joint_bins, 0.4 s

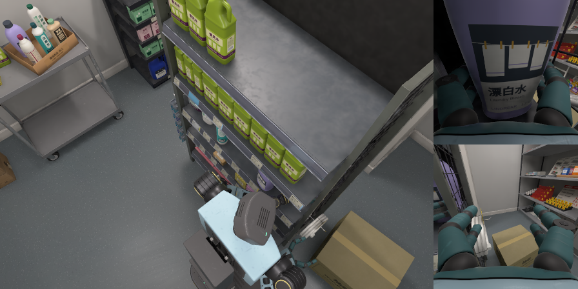R joints -41 33 -44 122 76 75 19, 292 -206 105, 95 -32 -1, -32 -95 0, 90, tips 19 -53 131, 19 53 131, -19 53 131, -19 -53 131. L joints 13 15 -55 81 88 32 25, 549 -3 67, 94 -34 0, -34 -94 0, 106, tips 19 65 132, 19 -57 131, -19 -55 131, -19 62 131. Torso joints 733. Base. Camera -169 -183 1655, 28 39 -88, 78 -62 -3

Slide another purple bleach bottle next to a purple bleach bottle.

128 128 128 128 128 128 128 204 128 128 128 128 128 128 128 128 128 128 128 128 128 128 129 129 129 127 126 197 128 108 131 128 158 126 128 154 127 128 97 126 128 128 128 128
